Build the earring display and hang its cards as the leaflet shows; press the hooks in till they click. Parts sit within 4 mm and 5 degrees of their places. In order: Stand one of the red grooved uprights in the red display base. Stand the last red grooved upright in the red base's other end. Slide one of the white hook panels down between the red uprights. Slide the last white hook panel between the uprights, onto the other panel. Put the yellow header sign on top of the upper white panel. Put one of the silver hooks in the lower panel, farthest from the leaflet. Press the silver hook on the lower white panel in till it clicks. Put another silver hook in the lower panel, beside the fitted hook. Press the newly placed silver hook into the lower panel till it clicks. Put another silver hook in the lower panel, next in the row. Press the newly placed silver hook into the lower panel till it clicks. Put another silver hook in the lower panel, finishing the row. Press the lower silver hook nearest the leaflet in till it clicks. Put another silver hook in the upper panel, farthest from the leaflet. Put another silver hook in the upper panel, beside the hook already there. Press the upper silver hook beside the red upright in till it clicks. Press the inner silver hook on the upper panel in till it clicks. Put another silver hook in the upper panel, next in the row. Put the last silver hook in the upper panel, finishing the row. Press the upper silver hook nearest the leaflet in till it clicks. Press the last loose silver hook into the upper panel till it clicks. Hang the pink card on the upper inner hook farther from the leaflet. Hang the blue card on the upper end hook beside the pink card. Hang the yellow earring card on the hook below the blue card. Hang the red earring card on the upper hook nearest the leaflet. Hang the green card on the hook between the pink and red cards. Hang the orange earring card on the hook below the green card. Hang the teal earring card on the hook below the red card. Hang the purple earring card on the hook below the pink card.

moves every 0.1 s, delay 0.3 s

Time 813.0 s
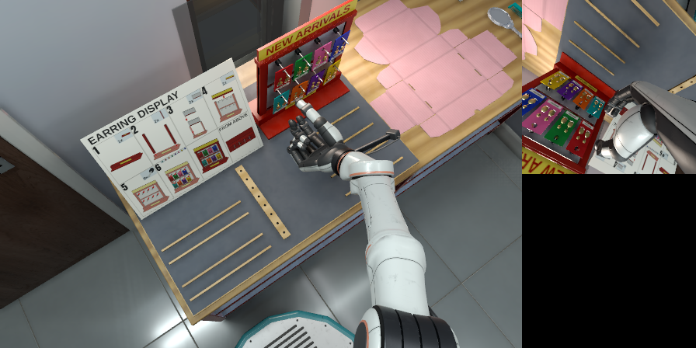C569 R522712373443500582500600500070t521521676i533612678m509612678r486557593l470556584e539614236

R499496495
R500498497501500500500
R500499499
hold
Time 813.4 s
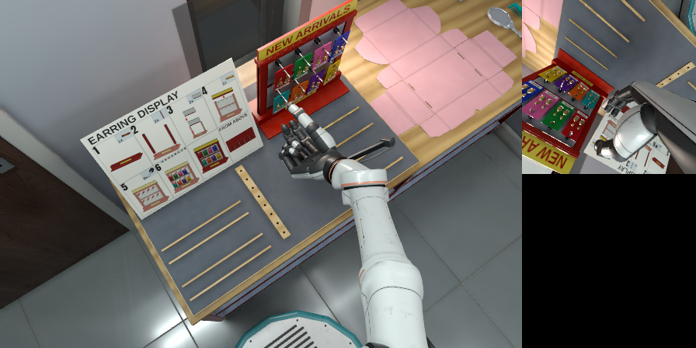C569 R519708367444500583500600500070t521521676i533612678m509612678r486557593l470556584e538612230

hold
hold
hold
hold
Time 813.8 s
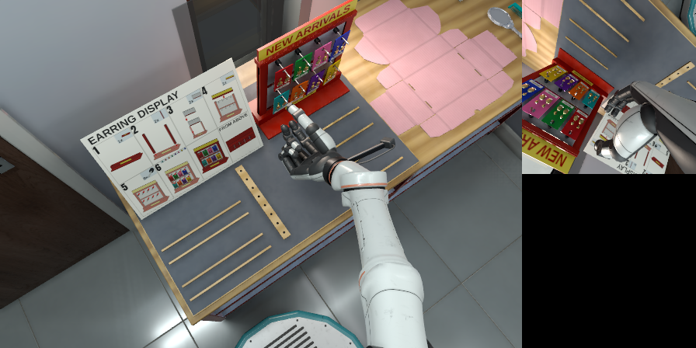C569 R519708367444500583501600501070t521521676i533612678m509612678r486557593l470556584e538612230

hold
R501500500
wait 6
R503503504
R508507510502500501500
R517513520503500502500
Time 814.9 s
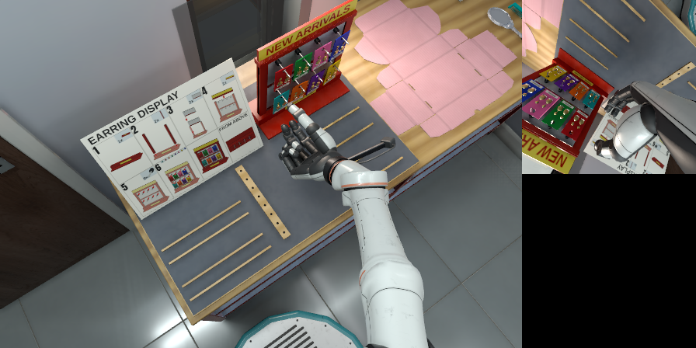C569 R519708368444500583501600501070t521521676i533612678m509612678r486557593l470556584e538612231

R524518528505500503500
R527523533506500504500
R528524535506500504500
R524521533505500503500
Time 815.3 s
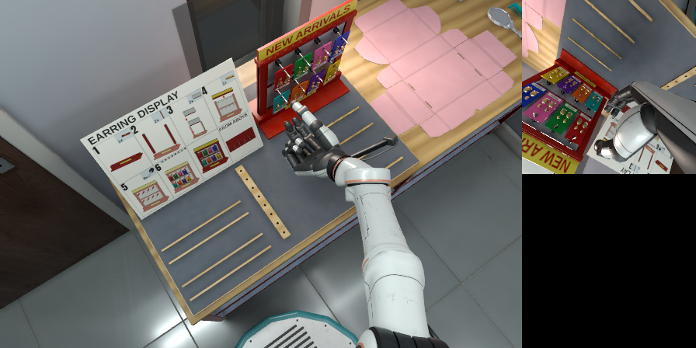C569 R525712374444496583499600504070t521521676i533612678m509612678r486557593l470556584e542618241

R518517529505501503500
R510510521
R504505512502501501500
R500500506
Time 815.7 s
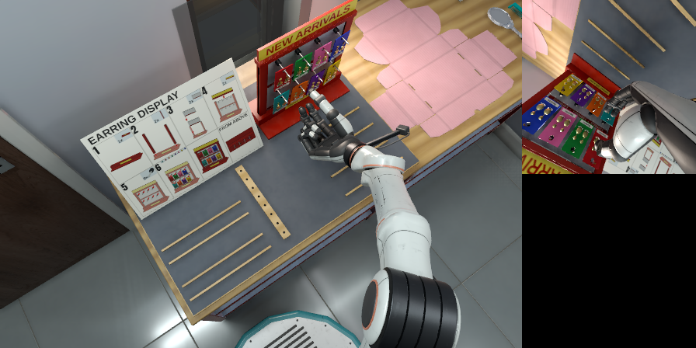C569 R535721390443486581493599512070t521521676i533612678m509612678r486557593l470556584e549631257

hold
hold
R500499499
hold
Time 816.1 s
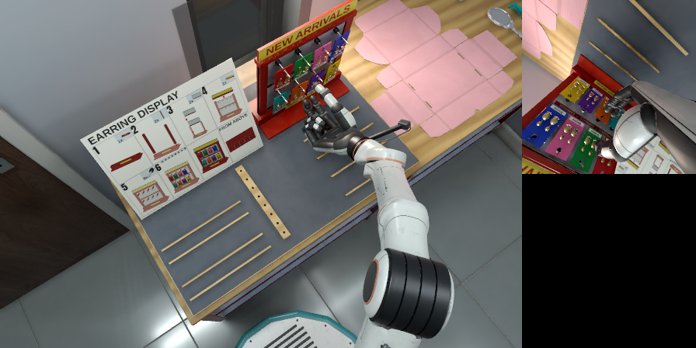C569 R537724395444483581491598515070t521521676i533612678m509612678r486557593l470556584e550635260

hold
R499499498
hold
hold
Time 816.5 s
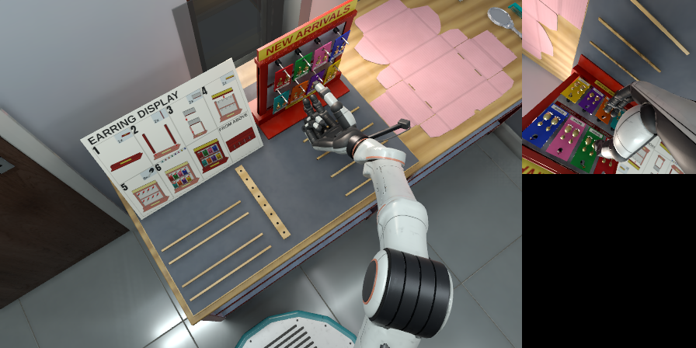C569 R537724396444483581491599515070t521521676i533612678m509612678r486557593l470556584e550635260

hold
R500498498
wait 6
R498498501
R497498503
R495498505
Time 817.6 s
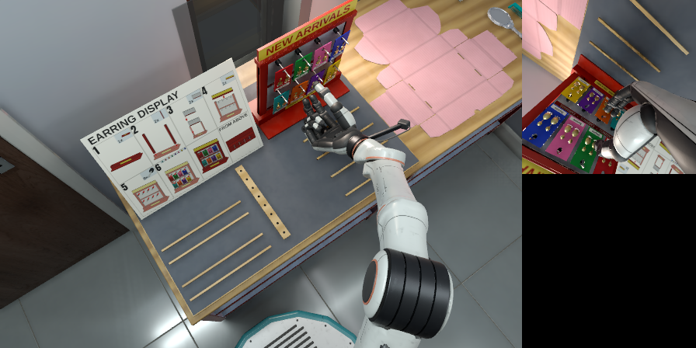C569 R537724395444483581491599515070t521521676i533612678m509612678r486557593l470556584e550635260

R494498506
R494498507
R494498508
R494499507
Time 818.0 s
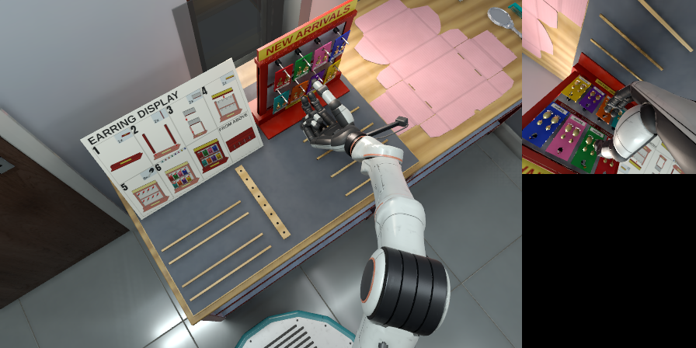C569 R535723398444483581491599515070t521521676i533612678m509612678r486557593l470556584e549636261

R494499506
R496499503
R498498502
R499498501
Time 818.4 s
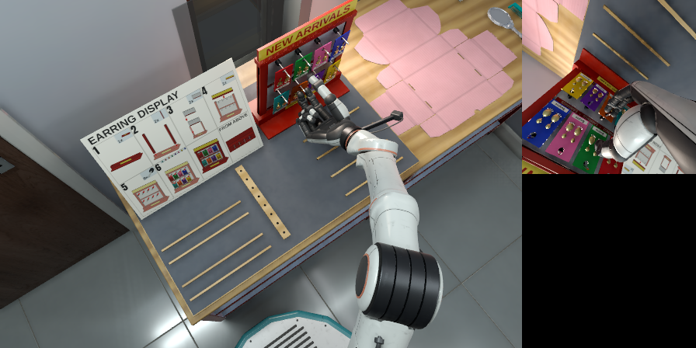C569 R532723402444483581491599515070t521521676i533612678m509612678r486557593l470556584e548637263

R499499500
R499499499
R499498499
hold
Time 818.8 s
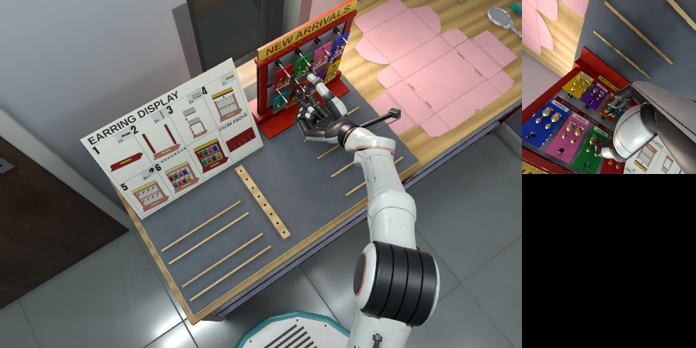C569 R532724403444483581491599515070t521521676i533612678m509612678r486557593l470556584e548638263

R500498498
hold
R501499496
R503499494
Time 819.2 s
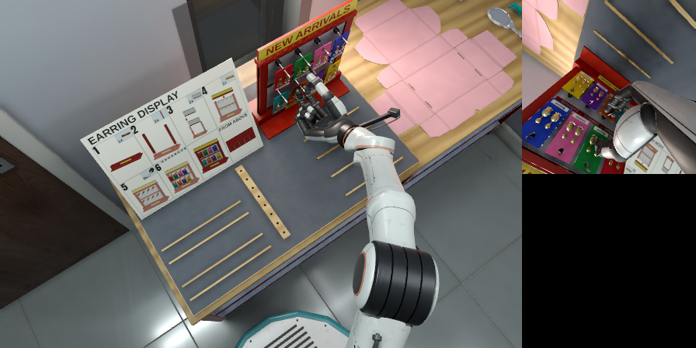C569 R532723403444483581491599515070t521521676i533612678m509612678r486557593l470556584e548638263

R505498491
R507498489
R508499487
R506499489
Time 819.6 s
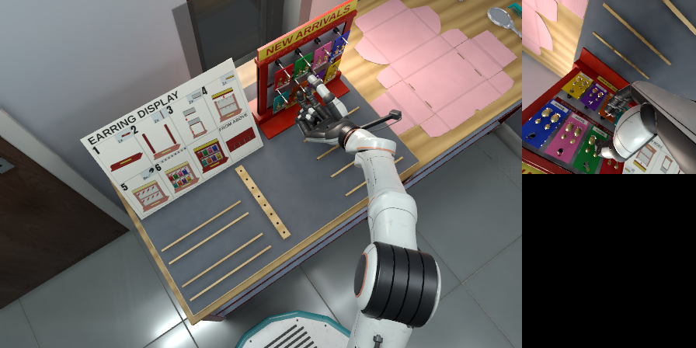C569 R533723401444483581491599515070t521521676i533612678m509612678r486557593l470556584e548637262

R503498492
R501498496
hold
hold
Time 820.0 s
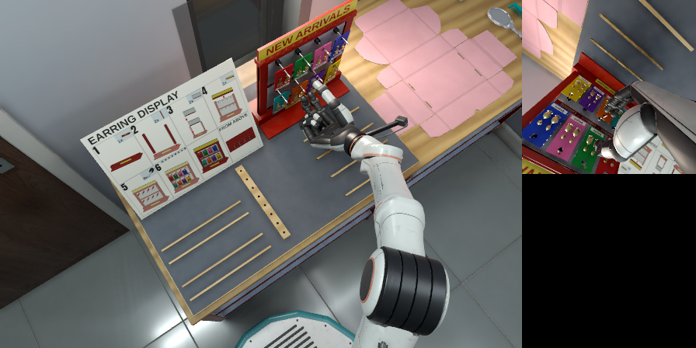C569 R536723397444483581491599515070t521521676i533612678m509612678r486557593l470556584e549635260

R505499498
R511499498
R520499501
R526499506
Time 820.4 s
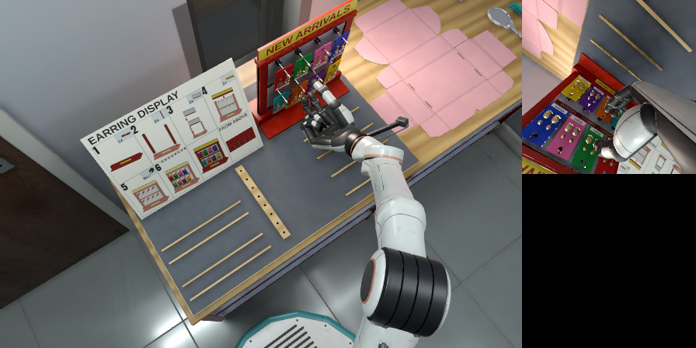C569 R536723397444483581491599515070t521521676i533612678m509612678r486557593l470556584e550635260

R526499510
R521499513
R512498511
R505498507
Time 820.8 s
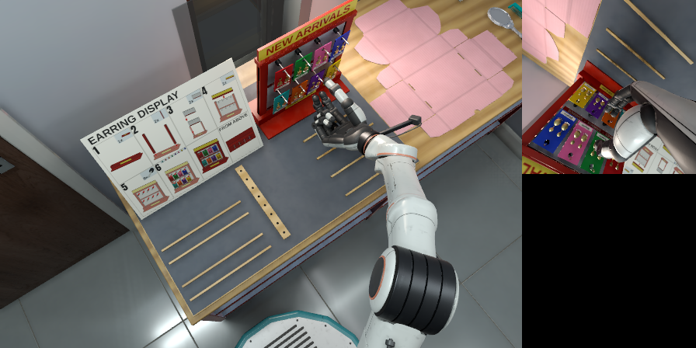C569 R546724399444483581491599514070t521521676i533612678m509612678r486557593l470556584e555639262

R500498503
hold
hold
hold
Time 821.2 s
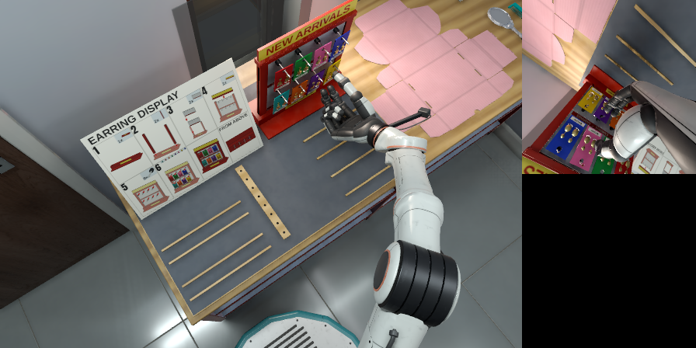C569 R550723403444483581491599515070t521521676i533612678m509612678r486557593l470556584e556642264

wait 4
R498499501
R496499504
R495499507
R495498508
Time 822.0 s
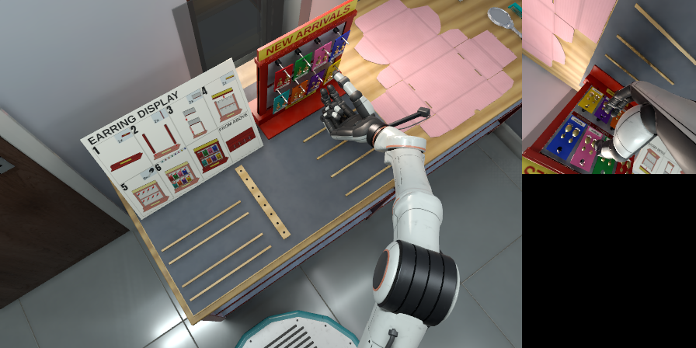C569 R549723404444483581491599515070t521521676i533612678m509612678r486557593l470556584e556642264

R494498509
R493499509
R494499508
R496498506
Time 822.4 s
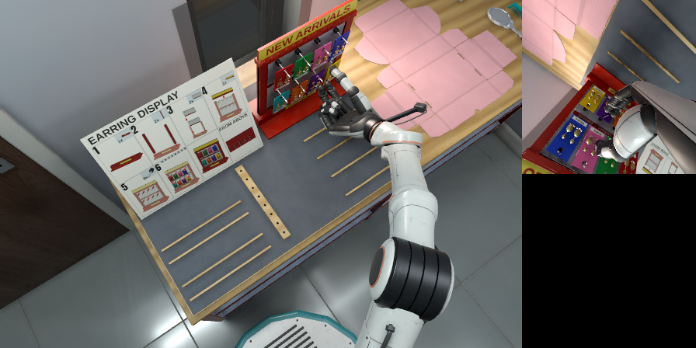C569 R547723408444483581491599515070t521521676i533612678m509612678r486557593l470556584e555644266

R497498503
R498499501
R498499500
R498498499
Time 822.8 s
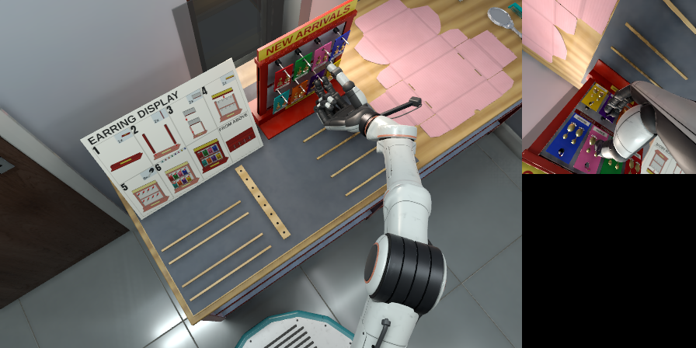C569 R545723411444483581491599515070t521521676i533612678m509612678r486557593l470556584e554646268

R497498499
hold
R498499499
R498499499
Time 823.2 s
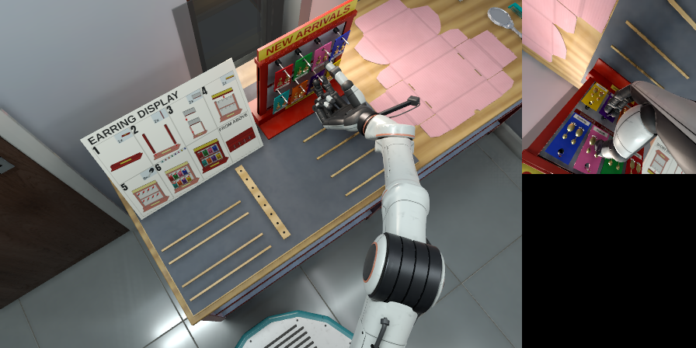C569 R544723412444483581491599515070t521521676i533612678m509612678r486557593l470556584e554646268

hold
hold
R500498498
R501498497
